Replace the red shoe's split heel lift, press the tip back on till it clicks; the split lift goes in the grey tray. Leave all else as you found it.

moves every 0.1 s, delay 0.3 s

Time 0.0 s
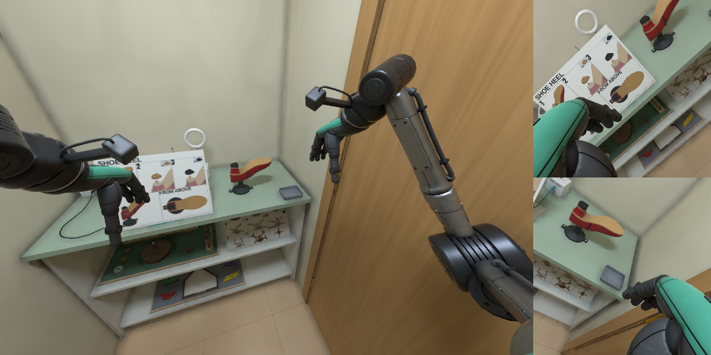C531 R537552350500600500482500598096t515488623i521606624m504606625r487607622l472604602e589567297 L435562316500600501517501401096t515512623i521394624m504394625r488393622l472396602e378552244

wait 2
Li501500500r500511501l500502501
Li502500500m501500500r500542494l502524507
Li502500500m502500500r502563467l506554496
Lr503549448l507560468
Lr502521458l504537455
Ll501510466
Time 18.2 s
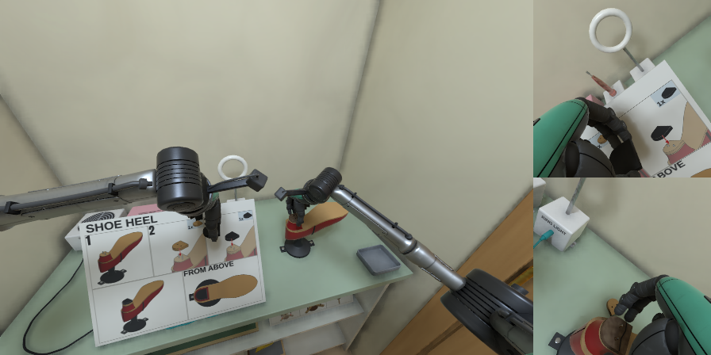C531 R526605361500600500476500597045t515518624i524578625m507578625r490540566l479539559e593583284 L472577323500600500523500403031t515476624i524430625m506430625r490457556l478458551e396538273

R500500500t500505500
Rt500505500i500495500m500495500
R500499500t500504500i500495500m500495500
Rt500504500m499500500
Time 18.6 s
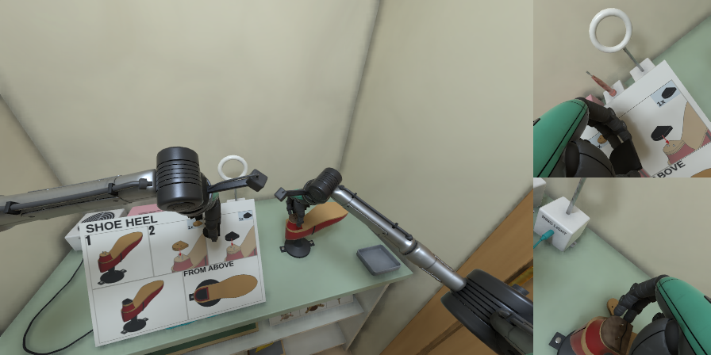C531 R526605361500600500476500597039t515520625i524574625m507574625r490540566l479539559e593583284 L472577323500600500523500403031t515476624i524430625m506430625r490457556l478458551e396538273

Rt500504500i500501500
Rt500502499i500499499m500498499
R500498499t500506498i499496499m500495499r500500498l500500499
R500493500t501510498i499493499m500493499r500500497l500500497
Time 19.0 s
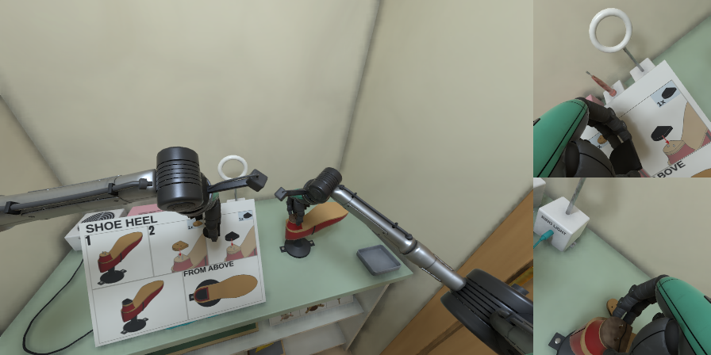C531 R526605361500600500476500597034t515523625i524571626m506572625r490540566l479539559e593583284 L472577323500600500523500403031t515476624i524430625m506430625r490457556l478458551e396538273

R500485499t501510498i499493499r500500497
R500476496500501500500m500494498r500500497l501500497 Lt502488497m499505499
R502472489500503500500r500500497
R506479474500507500500r500500497l501501498
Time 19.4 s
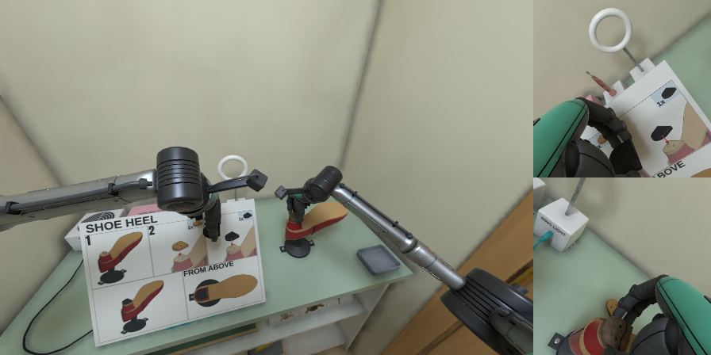C531 R526603361500600500476500597032t515524624i523571625m506571625r490540564l479539557e593583284 L472577323500600500523500403031t515476624i524430625m506430625r490457556l478458551e396538273

R510490459500510500500r500500497l500500498
R515499452500513500500
R521503454500515500500m500495499r500501497l500500498
R531509464499516500500
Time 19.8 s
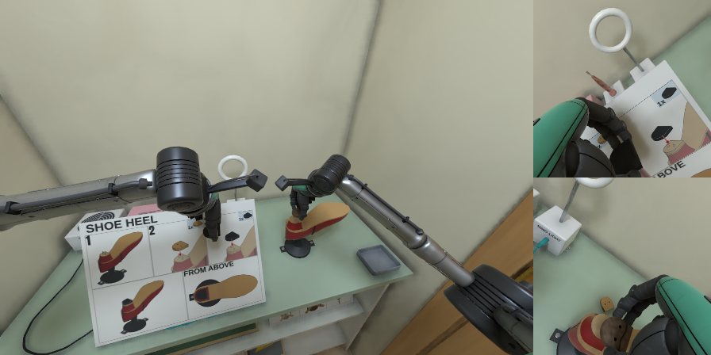C531 R528594351500600501485500599031t516524624i523571625m506571625r490540560l479540554e596581283 L472577323500600500523500403031t516476624i523430625m505430625r490457556l478458551e396538273

R540514476499517500500
R546517490499517500500t500510498r499501499l500501499
R549518500499518499500
R549519506499519499500
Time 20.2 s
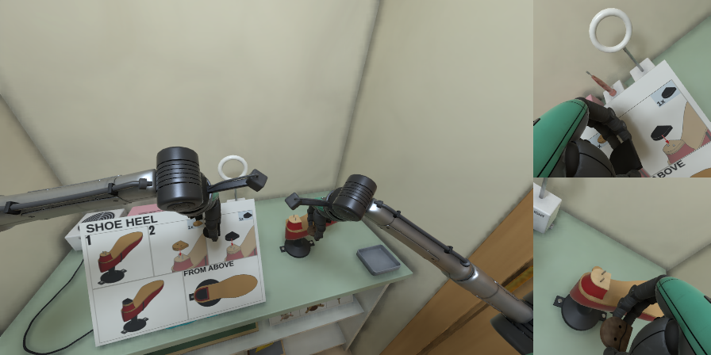C531 R540597336499600501508499600031t516524624i523571625m506571625r490541557l479540552e608580271 L472577323500600500523500403031t516476624i523430625m505430625r490457556l478458551e396538273

R548519509500519500500r500502499l500501499e518483481
R548519510500518500500 Le500496500
R548518509500518499500
R548518509500517499500
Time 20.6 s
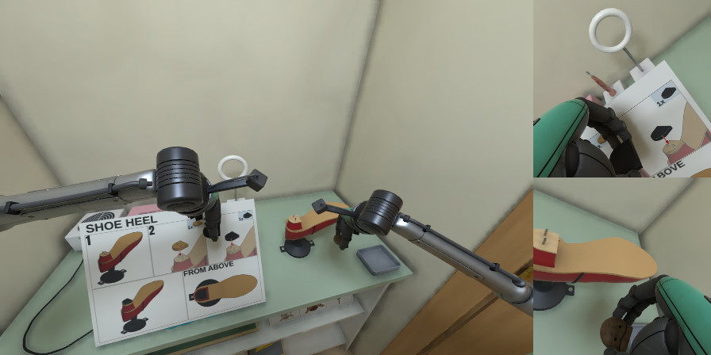C531 R560605337499600500535500594031t515524624i523571625m506571625r490542556l478541551e617573260 L472577323500600500523500403031t516476624i523430625m505430625r490457556l478458551e396538273

R548519509500517499500 Lt500488497i500506499
R547520509500516500500
R545522508500515500500
R537527506500512499500
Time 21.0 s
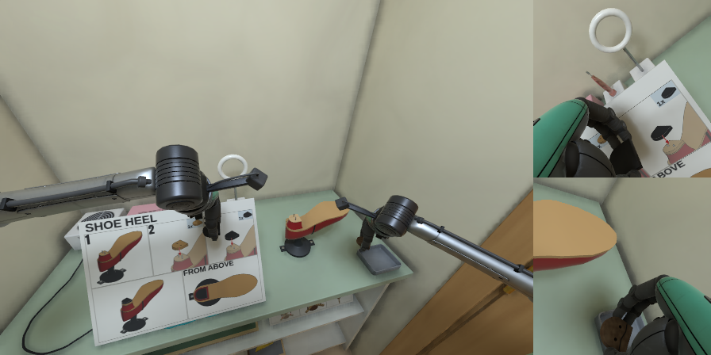C531 R581613341500600500557500582031t515524624i523571625m506571625r490543556l478542551e621569254 L472577323500600500523500403031t516476624i524430625m505430625r490457556l478458551e396537272

R526531505500510499500
R513527503500507500500
R504519501501504500500
R500510500
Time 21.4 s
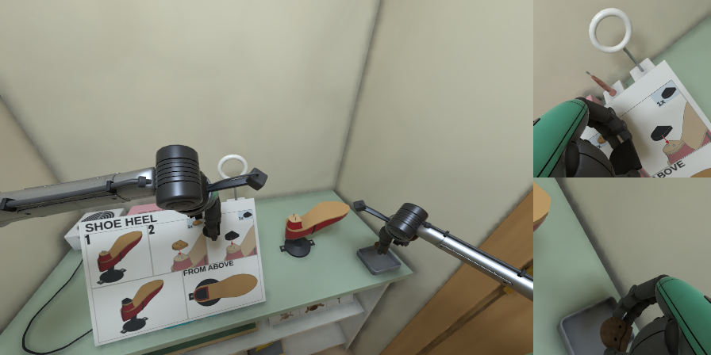C531 R597624344500600500571501570031t515524624i523571625m506571625r490543556l478542551e620572251 L472577323500600500523500403031t515476624i524430625m505430625r490457556l478458551e396537272

hold
R500500499500500499500
hold
hold
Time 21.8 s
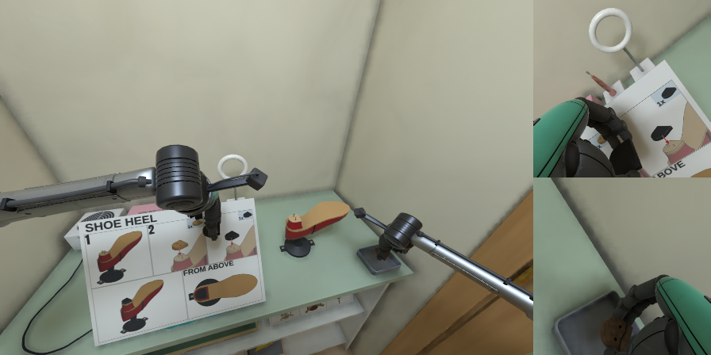C531 R598629344499600500574500567031t515524624i523571625m506571625r490543556l478542551e619574251 L472577323500600500523500403031t515476624i524430625m505430625r490457556l478458551e396537272

R500505503
R501512506
R501518507
R502520506e495507504
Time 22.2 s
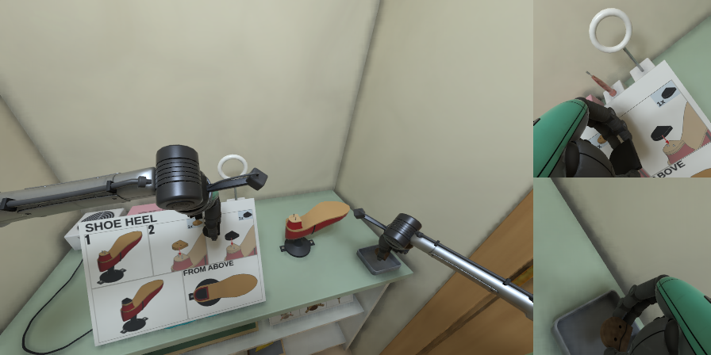C531 R598630345500600500574500567031t515524624i523571625m506571625r490543556l478542551e618575251 L472577323500600500523500403031t515476624i524430625m505430625r490457556l478458551e396537273

R501518503
R500513501500500500500
R500507499
hold
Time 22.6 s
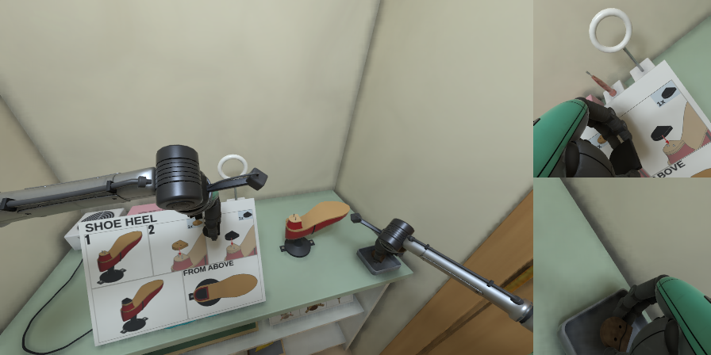C531 R598637347500600500574500567031t515524624i523571625m506571625r490543556l478542551e617578252 L472577323500600500523500403031t515476624i524430625m505430625r490457556l478458551e396537272

hold
hold
R500501500t501505499i500497500m500497499
Rt499500500i500499500m500499500
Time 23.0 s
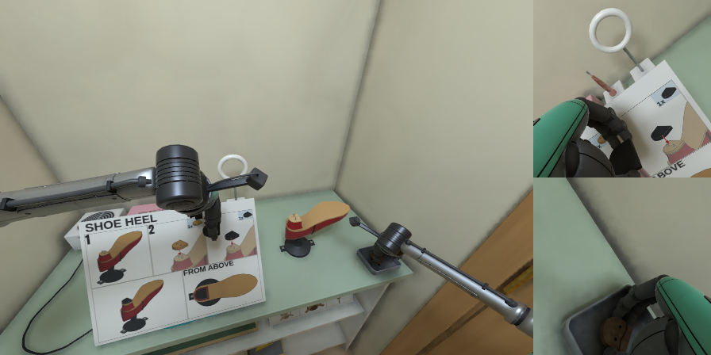C531 R598640347500600500574500567031t515524624i523571625m506571625r490543556l478542551e616579253 L472577323500600500523500403031t515476624i524430625m505430625r490457556l478458551e396537273

Rt500499500i500501500m500501500
R499498500t500498500i500502500m500502500
R499491500t500498500i500503500m500503500
R499480500t500497500i500503500m500503500
R493469499500499500500i500501500m500502500r500499502l500499501
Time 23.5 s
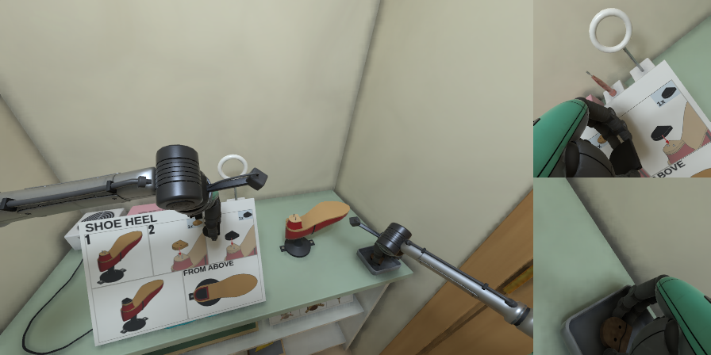C531 R599640347500600500574500567034t515523624i524572625m506572626r490543556l478542551e616579253 L472577323500600500523500403031t515476624i524430625m505430625r490457556l478458551e396537273

R485460498499498500500t500498500r500497503l501497503
R476458497498497499500r500498506l501498505
R469459496498497498500r500499504
R464460496498496498500i500501500l500500502
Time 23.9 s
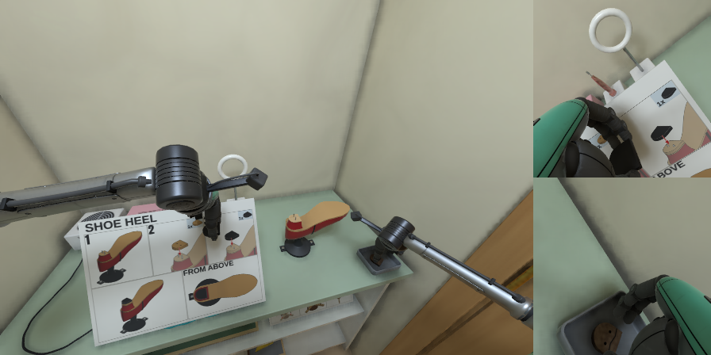C531 R596630347500600500573500568040t515520624i524574625m506575626r490542557l478541551e617576253 L472577323500600500523500403031t515476624i524430625m505430625r490457556l478458551e396537272

R463460497498496498500r500500502l500500503
R463462499498495498500
R462463502498495499500r500500502l500500503
R461466508497495499500r500500502
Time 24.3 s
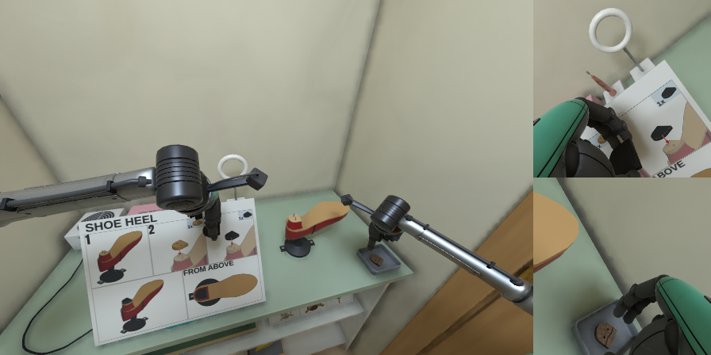C531 R585615345502600498570500571040t515519624i524574625m506575626r490540562l479539556e616576258 L472577323500600500523500403031t515476624i524430625m505430625r490457556l478458551e396537273

R460469515497495498500r500500502e472498543
R460474524498495497500r500500502l501500501e476482545
R461479530498494498500e477474543
R464485535498494498500e470481539
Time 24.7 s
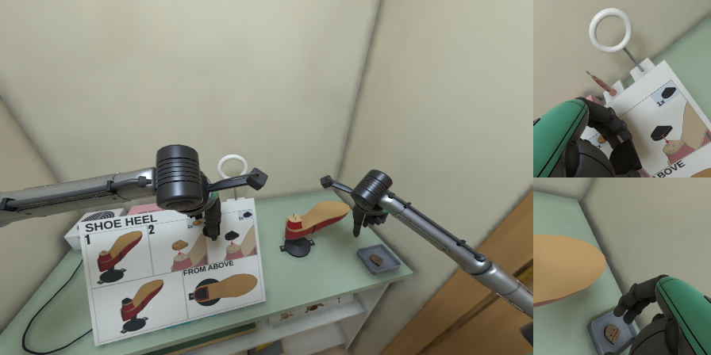C531 R567598347505600495564500576041t515519624i524575625m506575626r490540565l478539559e604578277 L472577323500600500523500403031t515476624i524430625m505430625r490457556l478458551e396537273

R466490538498494498500e464489534
R467493541499494498500
R468495543499495498500
R468500543499495498500
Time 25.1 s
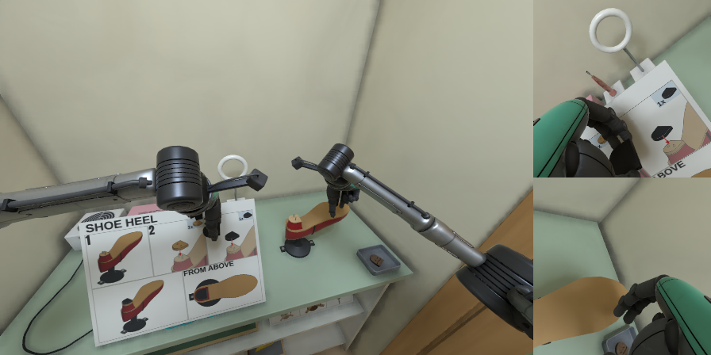C531 R552590360511599492558501582041t515519624i524575625m506575626r490540566l479539560e592571294 L472577323500600500523500403031t515476624i524430625m505430625r490457556l478458551e396537273

R469505542499494498500 Lt500489498i498507499m501506498
R473517538500494498500
R477530533500495498500
R485543523500495498500
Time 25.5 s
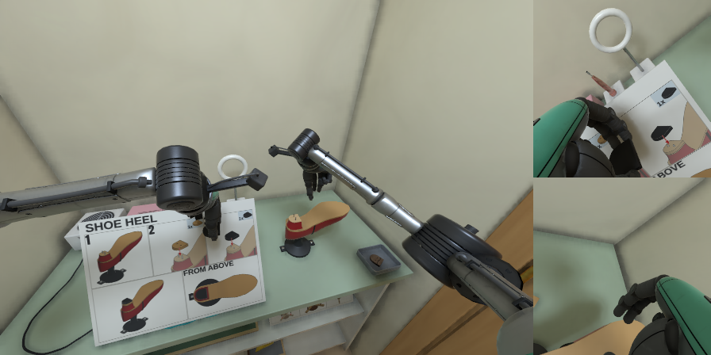C531 R540588376514598490552501585041t515519624i524575625m506575626r490540566l479539560e578567302 L472577323500600500523500403031t515476624i524430625m505430625r490457556l478458551e396537272

R493551514500495498500
R498555509500495498500
R499555507500496499500e492514495
R499554505500496499500e491512495
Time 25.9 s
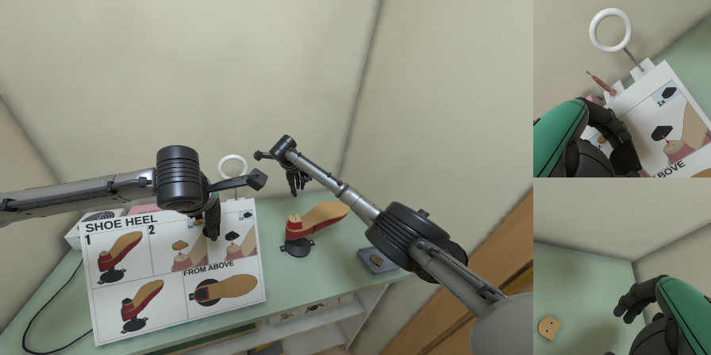C531 R530599389519598489546501589041t515519624i524575625m506575626r490540566l479539560e563565306 L472577323500600500523500403031t515477624i523430625m507430625r490457556l478458551e397537272

R499549504500497499500
R499538503
R500527501501499500500
R501514500
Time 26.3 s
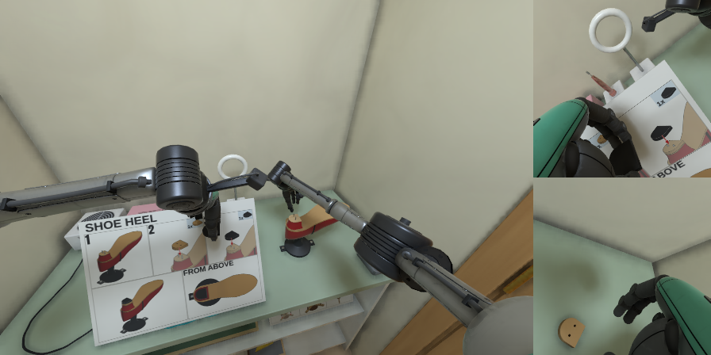C531 R529620392523597489540501592041t515519624i524575625m506575626r490540566l479539560e558570305 L472577323500600500523500403031t515477624i523430625m507430625r490457556l478458551e396537272

Lt502488498i500505499
hold
hold
hold
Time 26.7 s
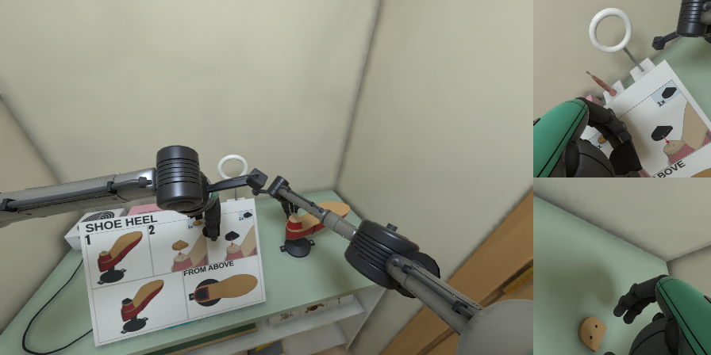C531 R529632394524597490538500592041t515519624i524575625m506575626r490540566l479539560e554572304 L472577323500600500523500403031t515477624i523430625m507430625r490457556l478458551e396537272

Rt500496501i499504501m499496498
Rt500487502i497514502m499482487
R500500500t500477500i495524500m499470468
Rt500475498i494524497m500476459
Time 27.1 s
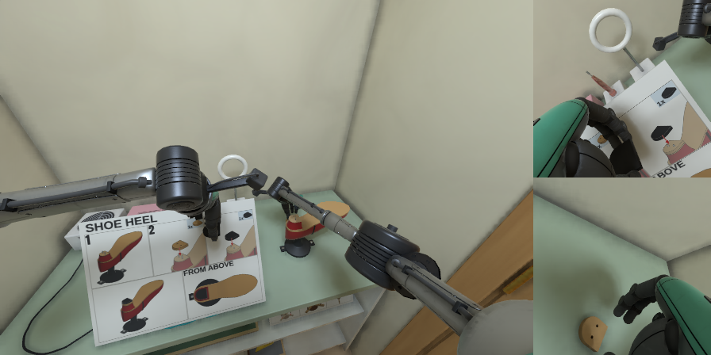C531 R529632393524597490538500592041t515519624i524575626m506575625r490540566l479539560e554573303 L472577323500600500523500403031t515477624i523430626m507430625r490457556l478458551e396537272

Rt500482497i494515496m501489466
Ri497506498m501498486
Rm501499494
Rm500500497
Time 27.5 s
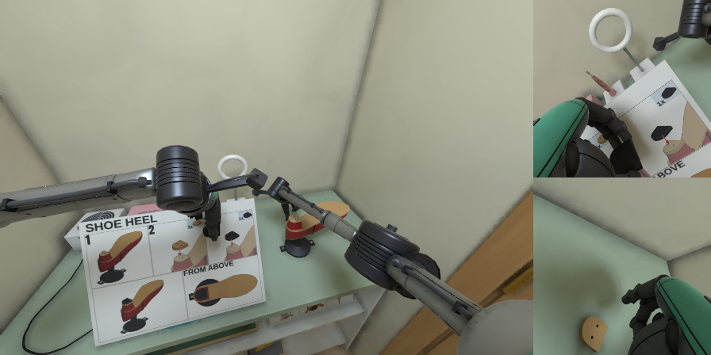C531 R529632394524597490538500592068t515491624i517604624m506544581r490540566l479539560e554573304 L472577323500600500523500403031t515477625i523430626m507430625r490457556l478458551e396537272

Rt500507501i499498501
R500502500t500513501i499492501
R500504500t501514500i500489501
R500504500t500512495i500487499
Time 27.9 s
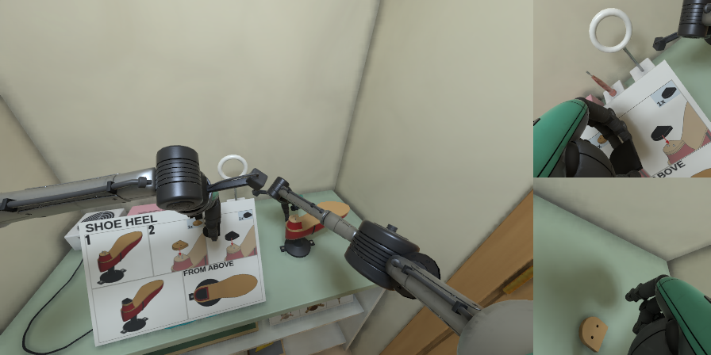C531 R529632394524597490538500592071t515489623i515605624m506543575r490540566l479539560e554573304 L472577323500600500523500403031t515477625i523430626m507430625r490457556l478458551e396537272

R500504500t500511488i500487491
R500504500t501511484i501486483
R499505500t501507494i500494495m500500499l500500499
R500504500t499504500i500495497m500500497r500500498l500500498
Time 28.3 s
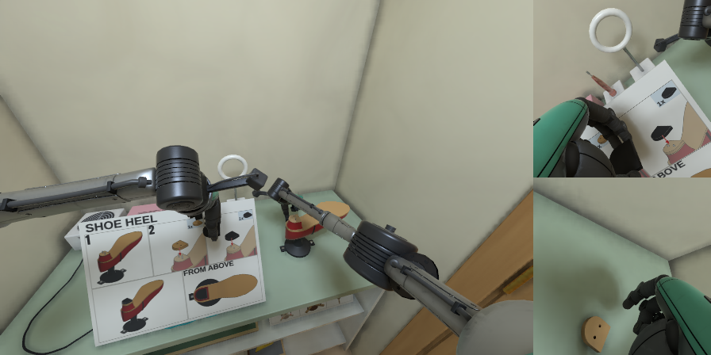C531 R529634394524597490538500592042t515509619i515587622m506544575r490540566l479539560e553573303 L472577323500600500523500403031t515477625i523430626m507430625r490457556l478458551e396537272

R500504500t499501497i500498495m500500499r499500500l500500499
R500504500t499501498i500499498r499500500
R500505500t500503498i500499500m500500499r500500498l500500499
R500506500t500498500i500502500m500500501r501500501l500500501
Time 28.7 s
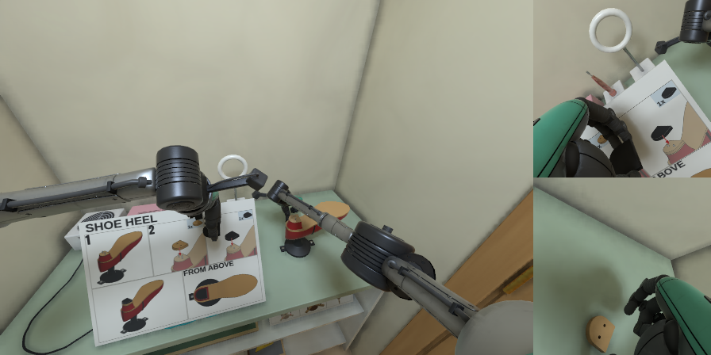C531 R529636394524597490538500592030t515516612i515578614m506544573r490540565l479539559e552573303 L472577323500600500523500403031t515477625i523430626m507430625r490457556l478458551e396537272

R500508500t500499500i500499497m500500501r501500500l501500500
R499509500t500502500i501496497m500500498r500501498l501500498
R500510500t500500498i500500498m500500501r500500501l500500501
R500510500t500499500i500501500m500500501r500500501l500500501
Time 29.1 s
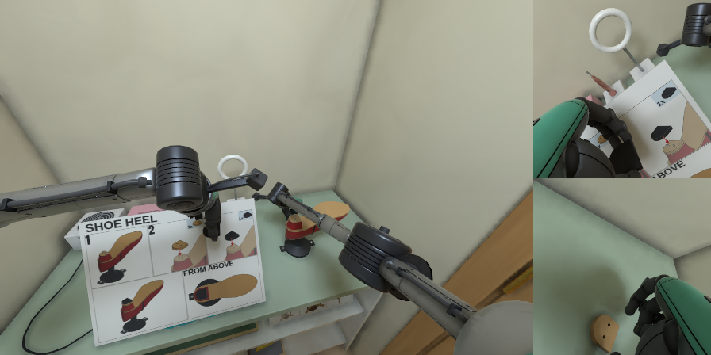C531 R529639394524597490538500592030t515516609i516578610m506543574r490540565l479539559e550573303 L472577323500600500523500403031t515477625i523430626m507430625r490457556l478458551e396537272

R500510500t501498498i500503499r500500502l500500502
R500510500
R500509500
R500506500
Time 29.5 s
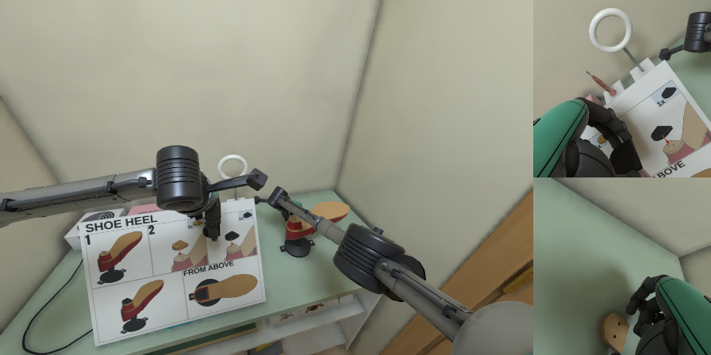C531 R529643394524597490538500592030t516516609i516577609m506544574r490540566l479539559e547574302 L472577323500600500523500403031t515477625i523430626m507430625r490457556l478458551e396537272

hold
hold
hold
Rt501505499i501495500
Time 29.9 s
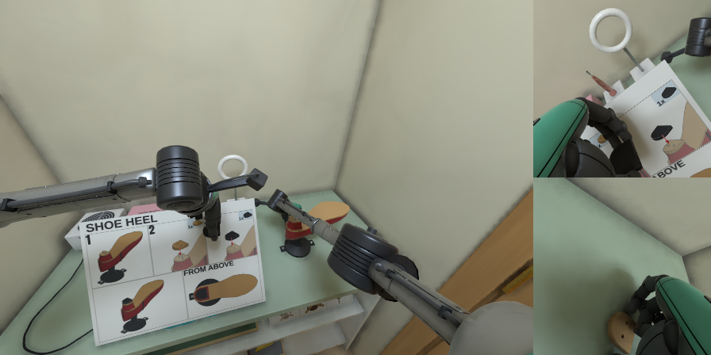C531 R529645394524597490538500592030t516515607i516578607m506544574r490540566l479539560e545573303 L472577323500600500523500403031t515477625i523430626m507430625r490457556l478458551e396537273

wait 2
Rt500504500i500496501
Rt500503500i500496501
Ri500496501
Ri500496501
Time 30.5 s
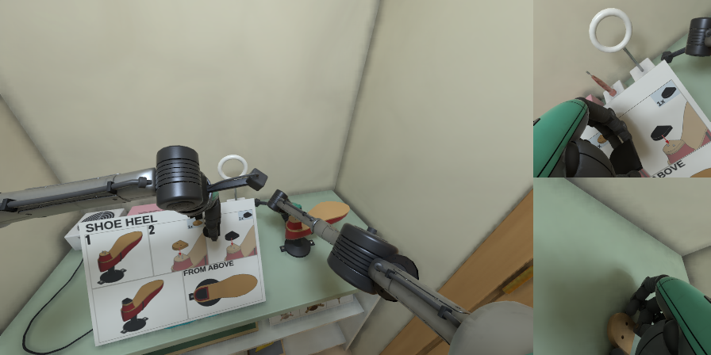C531 R529645394524597491538500592024t516520606i517575607m506544574r490540566l479539560e545573302 L472577323500600500523500403031t515477625i523430626m507430625r490457556l478458551e396537273

Rt500497500i500500501
Rt500499500i500498500m500500499r500500499l500500499
Rt500502499i500496499m500500497r500500497l500500497
R500501498t501505499i501495499l501500497
R500497498m500500497r500500497
R500492499i500496500m500500497r500500497l501501498
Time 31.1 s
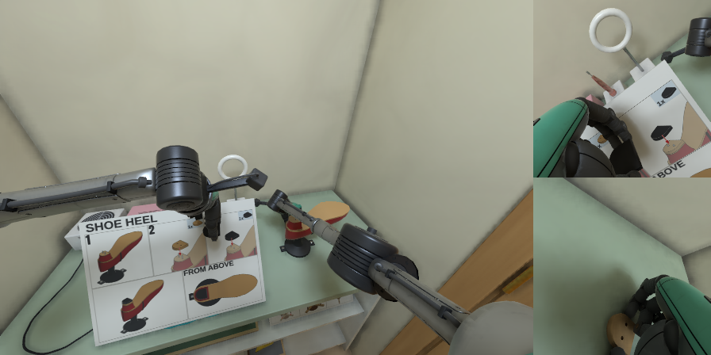C531 R529645394524597491538499592021t516521606i517571607m506544573r490540565l479539559e545574302 L472577323500600500523500403031t515477625i523430626m507430625r490457556l478458551e396537273

R500488500t500503500i500497500m500500497l500500498
R500486500t499501500i500498500m500500497r500500497l500500498
R501485500r499501498l500501498
R500488500l500501499
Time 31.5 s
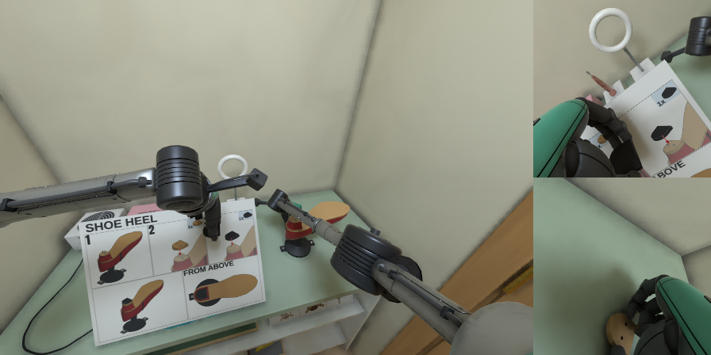C531 R529643394524597490538500592019t517523606i517570607m506544569r490540562l479540556e548574302 L472577323500600500523500403031t515477625i523430626m507430625r490457556l478458551e396537272

R500494500r500501500
hold
hold
hold
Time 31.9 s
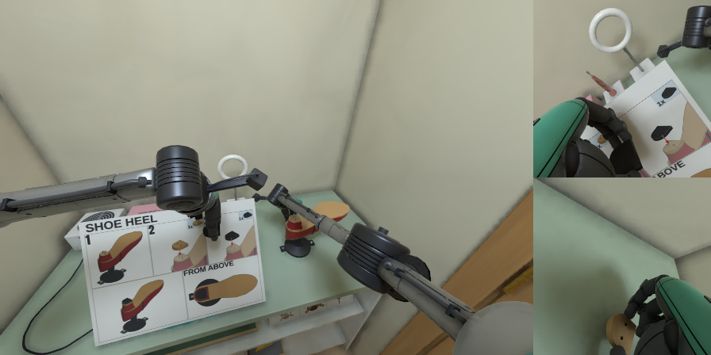C531 R529639394524597490538500592019t516523607i517570608m506544567r490541559l479540554e550574303 L472577323500600500523500403031t515477625i523430626m507430625r490457556l478458551e396537273

R500490499500499500500
R500478499500498500500m500500501r500500501l500500501
R500465500500495500500
R500455500500492500500e525490504 Lt501488497m499505499
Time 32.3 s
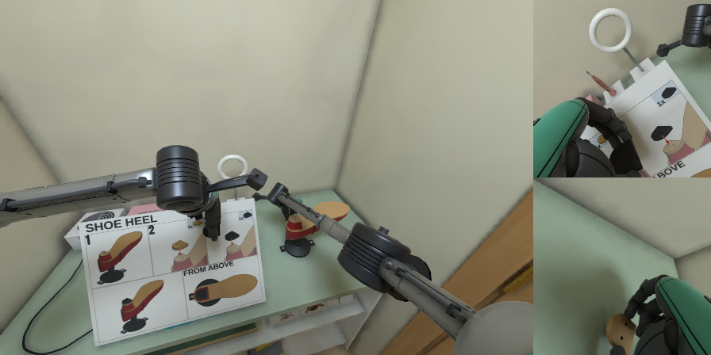C531 R529638394524597490538500592019t516523607i517570608m506544567r490541560l479540554e550574303 L472577323500600500523500403031t515477625i523430626m507430625r490457556l478458551e396537272

R500448499499489500500
R500446498499486500500
R499445493499485500500t500502499i500497499m500500499r499500499l500500499
R499448486500485500500i500496498r499501498
